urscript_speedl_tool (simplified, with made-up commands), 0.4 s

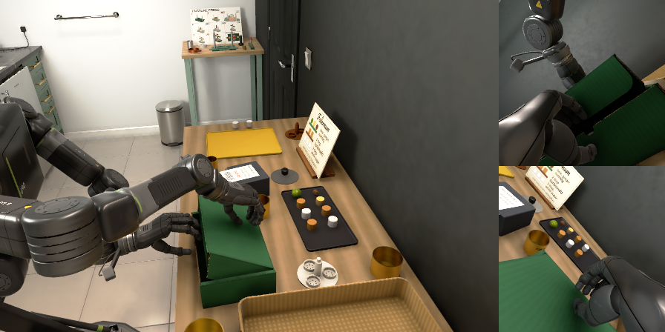R -33 604 746, 8 100 4, 88 -9 47, 13, tips 14 37 122, 21 64 125, 4 65 125, -13 65 122, -27 67 110. L -163 648 710, 81 56 16, -55 83 -10, 42, tips 15 -17 124, 21 -74 125, 4 -75 125, -12 -77 122, -28 -79 110. Base. Camera 731, -1 51 86, 100 3 0

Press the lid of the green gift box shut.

right: speedl(in_tool([0.005, -0.017, 0.034, -0.12, 0.01, 0.00]), a=5)
right: rq_move(168)
right: set_thumb([0.002, -0.015, 0.001])
right: set_index([0.000, 0.000, 0.000])
right: set_middle([0.000, 0.000, 0.000])
right: set_ring([0.000, 0.000, 0.000])
right: set_little([0.000, 0.000, 0.000])
left: speedl(in_tool([0.001, 0.041, -0.028, -0.03, -0.01, -0.01]), a=5)
left: rq_move(134)
left: set_thumb([0.000, 0.000, 0.000])
left: set_index([0.000, -0.003, 0.001])
left: set_middle([-0.002, -0.002, 0.002])
left: set_ring([0.000, 0.000, 0.000])
left: set_little([0.000, 0.000, 0.000])
set_base([0.000, 0.000, 0.000])
